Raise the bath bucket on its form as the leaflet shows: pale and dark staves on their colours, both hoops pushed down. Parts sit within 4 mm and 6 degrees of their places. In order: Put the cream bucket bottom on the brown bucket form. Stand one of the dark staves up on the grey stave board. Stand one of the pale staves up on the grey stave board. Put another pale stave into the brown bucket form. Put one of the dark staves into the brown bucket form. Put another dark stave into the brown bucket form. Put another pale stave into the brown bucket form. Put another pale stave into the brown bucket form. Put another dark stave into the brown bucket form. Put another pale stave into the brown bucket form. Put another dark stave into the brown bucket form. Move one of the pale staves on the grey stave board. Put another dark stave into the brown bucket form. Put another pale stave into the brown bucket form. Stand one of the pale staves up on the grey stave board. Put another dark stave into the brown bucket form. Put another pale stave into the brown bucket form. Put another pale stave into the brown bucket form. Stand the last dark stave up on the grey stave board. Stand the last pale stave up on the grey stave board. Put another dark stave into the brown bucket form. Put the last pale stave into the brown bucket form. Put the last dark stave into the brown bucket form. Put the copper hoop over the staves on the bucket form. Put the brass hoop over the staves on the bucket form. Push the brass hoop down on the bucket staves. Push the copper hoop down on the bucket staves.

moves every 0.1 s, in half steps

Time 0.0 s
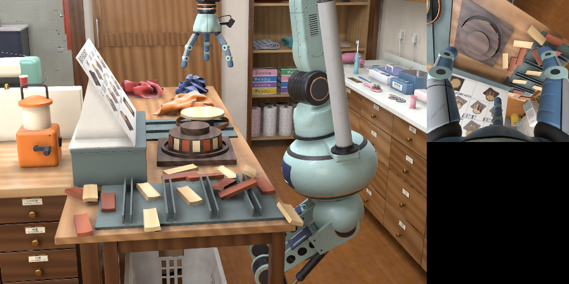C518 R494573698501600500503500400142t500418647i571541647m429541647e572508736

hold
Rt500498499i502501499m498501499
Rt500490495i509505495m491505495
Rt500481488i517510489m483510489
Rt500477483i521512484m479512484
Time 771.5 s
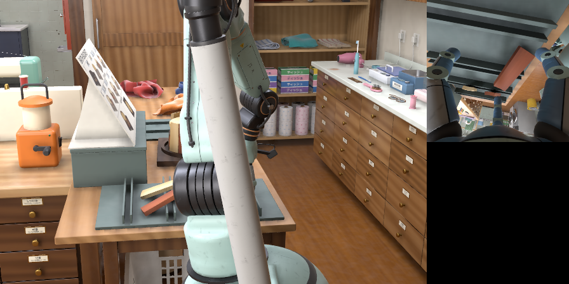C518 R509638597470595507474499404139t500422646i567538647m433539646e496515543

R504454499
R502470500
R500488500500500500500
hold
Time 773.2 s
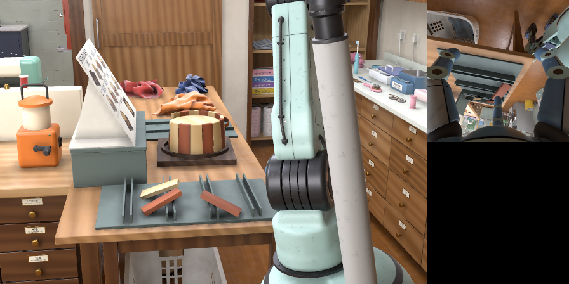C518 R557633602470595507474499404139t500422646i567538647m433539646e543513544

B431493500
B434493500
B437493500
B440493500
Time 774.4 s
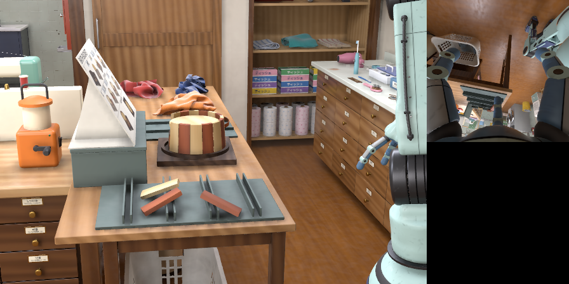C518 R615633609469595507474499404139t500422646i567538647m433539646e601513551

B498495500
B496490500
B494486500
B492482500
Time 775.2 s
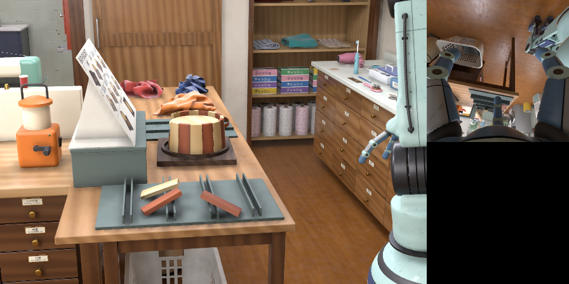C518 R620633623470595508474499404139t500422646i567538647m433539646e606513564

B487468500
B486466500
B485464500
B484463500
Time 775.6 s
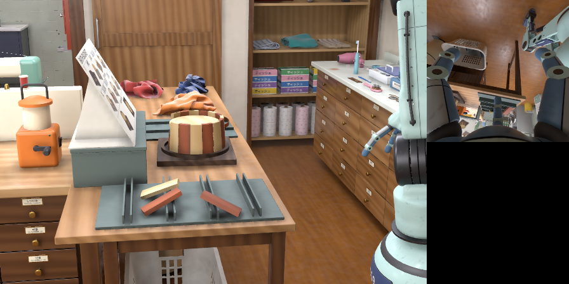C518 R626633638470595508474499404139t500422646i567538647m433539646e612513579

B484462500
B483461500
B483461500
B484462500
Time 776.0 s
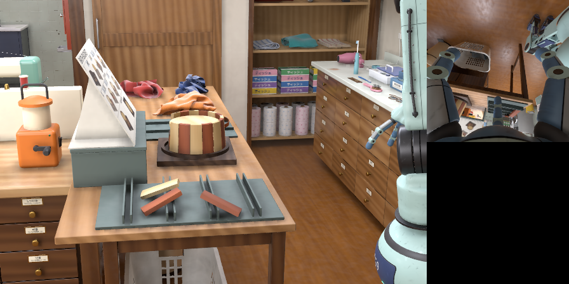C518 R633633655470595507474499404139t500422646i567538647m433539646e619513596

B484462500
B485463500
B485464500
B486466500
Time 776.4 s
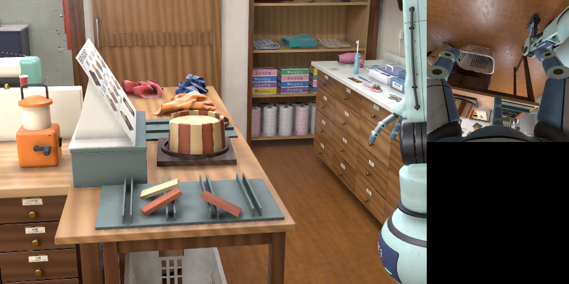C518 R640633671470595507474499404139t500422646i567538647m433539646e626513612

B486469500
B488471500
B489474500
B490477500
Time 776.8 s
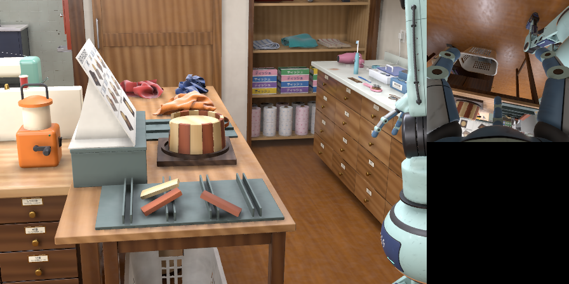C518 R645633684470595507474499404139t500422646i567538647m433539646e631513625

B492481500
B493484500
B495488500
B496491500
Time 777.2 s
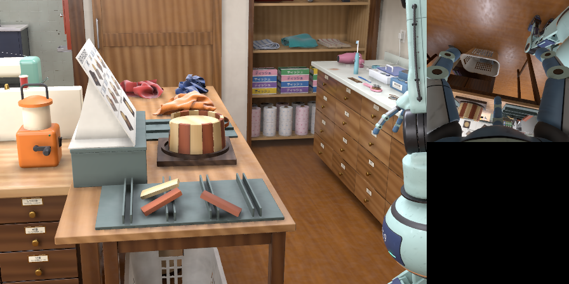C518 R648633691470595507474499404139t500422646i567538647m433539646e634513632

R500500498
B500498500
B502497500
B504492500
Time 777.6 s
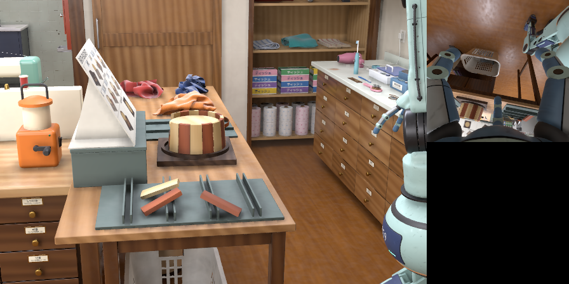C518 R648633692470595508474499404139t500422646i567538647m433539646e634513634

B507487500
B509483500
B511480500
B512476500
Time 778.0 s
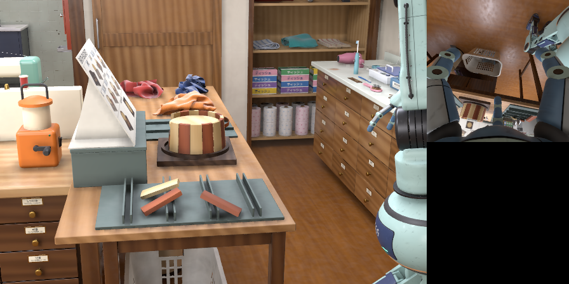C518 R645633699470595508474499404139t500422646i567538647m433539646e630513641

B514473499
B516470499
B518467500
B519465500
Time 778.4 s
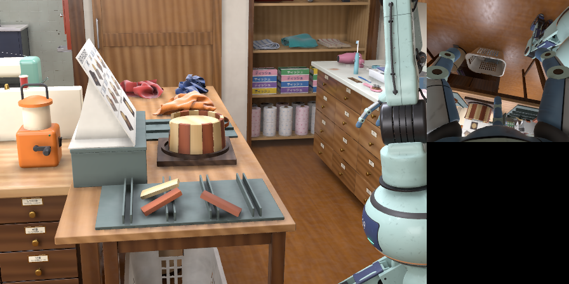C518 R638633712470595508473499404139t500422646i567538647m433539646e624513653

B519464500
B519463500
B520462500
B521461499
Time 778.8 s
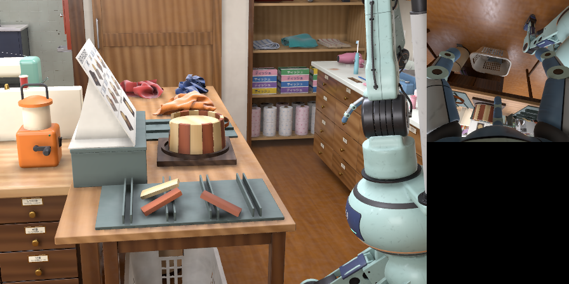C518 R629633728470595508473499404139t500422646i567538647m433539646e615513669

B520462499
B520463500
B519465500
B518466500
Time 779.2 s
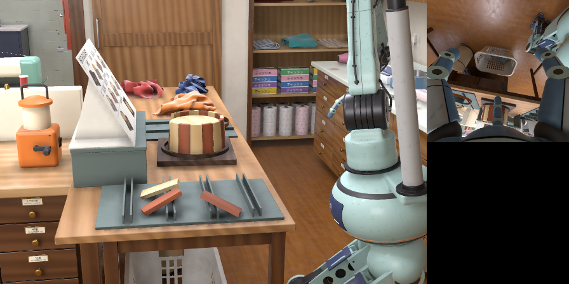C518 R621633744470595508473499404139t500422646i567538647m433539646e606513685

B517469499
B515472499
B513475500
B512478500
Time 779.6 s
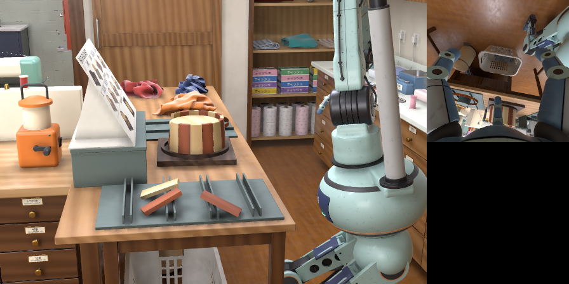C518 R614633756470595508473499404139t500422646i567538647m433539646e599513698

B510481500
B508485500
B505490500
B503495500
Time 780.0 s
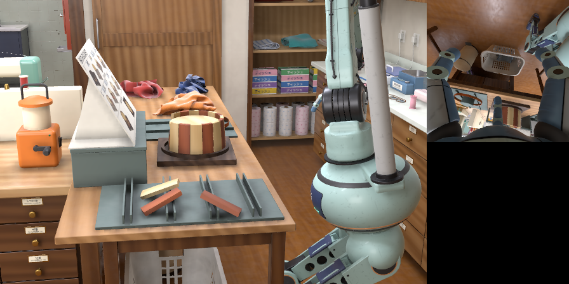C518 R610633763470595507473499404139t500422646i567538647m433539646e596513704

hold
hold
hold
hold
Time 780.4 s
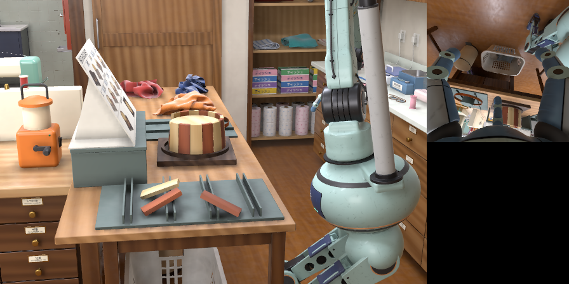C518 R610633763470595508473499404139t500422646i567538647m433539646e596513705

hold
R500474500t500509500i491495500m509495500
R496446503500498500500t500512500i489494500m511494500
R478428514504486499500t500511500i490495500m510494500
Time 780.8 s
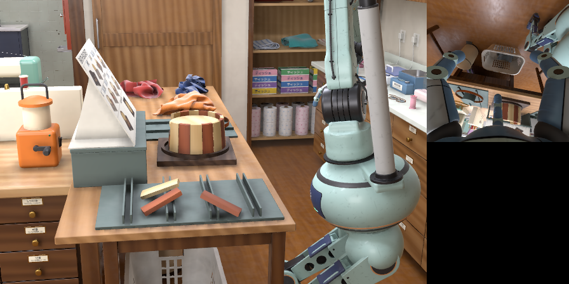C518 R609625764470595508475500403119t500432647i558533647m442533647e594512701

R457426529507474497500t500507500i490495500m510494500
R432436548511458496500t500504500i490494500m511494500
R415448557514448497500t500505500i490494500m510494500
R402458552514442499500t500506500i490494500m510494500
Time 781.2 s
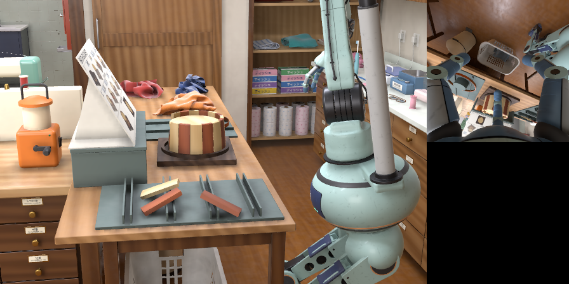C518 R594612774471595506507509401097t500439647i547527647m454527647e588511697

R393464537513442502500t500508500i490494500m510494500
R386470522511440504500t500509500i490494500m510494500
R384476510509440504500t500509500i490494500m510494500
R381480495507440505500t500509500i496498500m504498500
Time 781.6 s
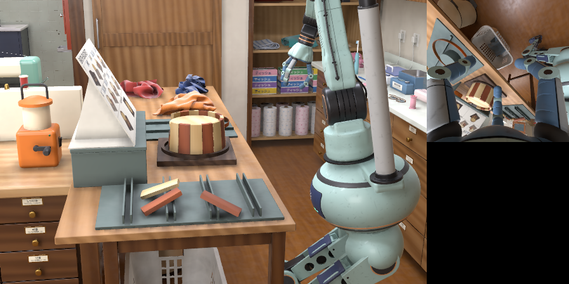C518 R570606778469595499550516415071t500450647i535520647m465520647e583513698

R382484482505442505500t500511500i495497500m505498500
R386486471505442507500t500512500
R387488463503442507500t500502499i495497499m505497499
R389490452502442508500t500509498i484491496m515491496
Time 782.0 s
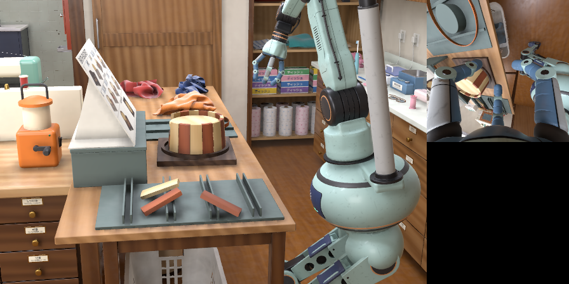C518 R545603771468594488580520444058t500460646i531518646m470518646e577514698

R393492443499442506500t500504499i496498499m504497499
R399494434497444507500t500512498i489494497m510494497
R405494429498444509500t500499501i508504502m492504502
R409496422496444509500
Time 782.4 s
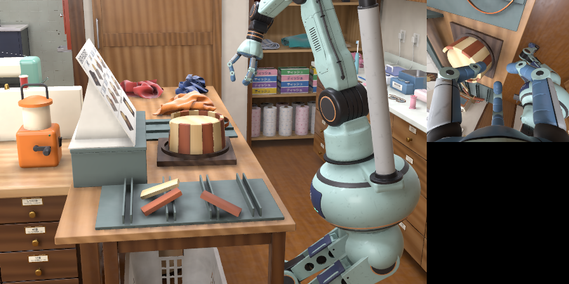C518 R523601756472593475596524482045t500467646i525514645m475514645e571515696

R414498417496442509500
R421500409494442509500
R426500404494442509500i501501500
R431500399491442508500
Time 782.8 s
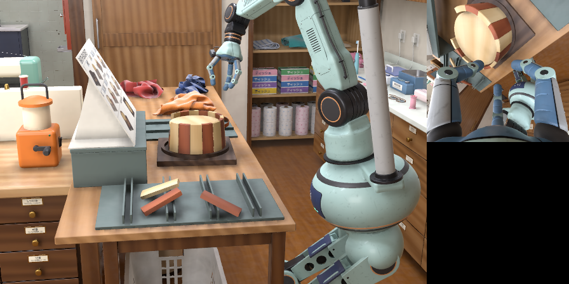C518 R507600736481590461593529522056t500464646i531518647m469518646e566516693

R436500392489440508500
R444502391489442508500
R452504389487442509500
R457504386485442509500
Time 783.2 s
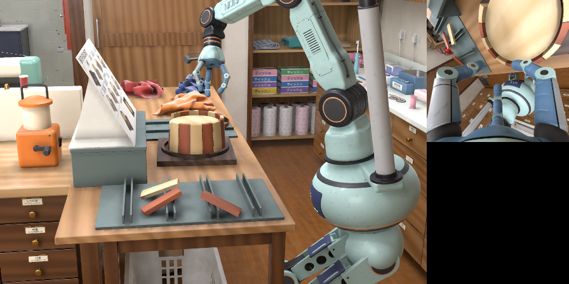C518 R495601712497586449573536558056t500464646i531518647m469518646e560517690

R461502385485442509500
R469502384485442509500
R475504381483440509500
R478504378481440508500
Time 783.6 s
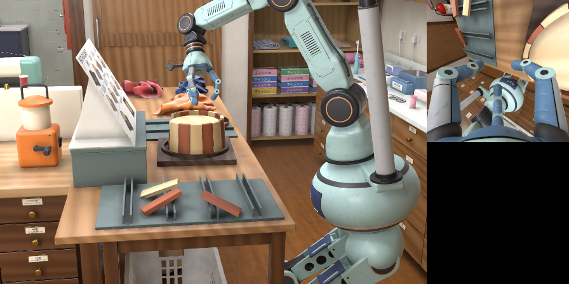C518 R490601687516581444539547579056t500464646i531518647m469518646e554520686

R482504379481440508500
R488506378479440506500
R492506377479440506500
R497508378479442506500
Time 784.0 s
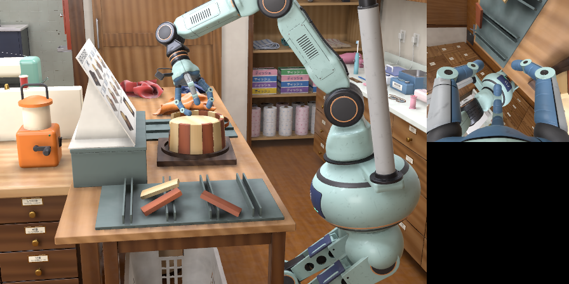C518 R488601660538575445500559581056t500464646i531518647m469518646e545524680

R501510378477442507500
R505512379476442505500
R507512378476444505500
R510516376474444503500
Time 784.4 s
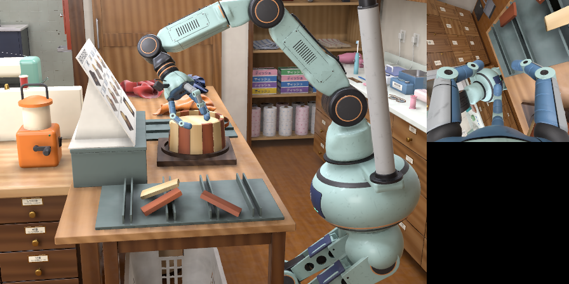C518 R489603634557568454466571562056t500464646i531518647m469518646e537531670

R515520377474444503500
R517526377476446503500
R517532378476450503500
R518540382476452501500
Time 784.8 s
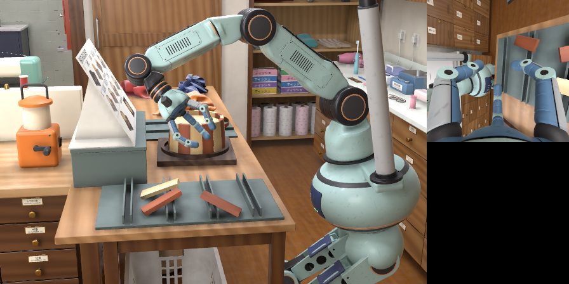C518 R493609608572562469445578530056t500464646i531518647m469518646e528541655

R519548390478456500500
R514566416484468501500
R508578447490482500500
R504572477494492499500
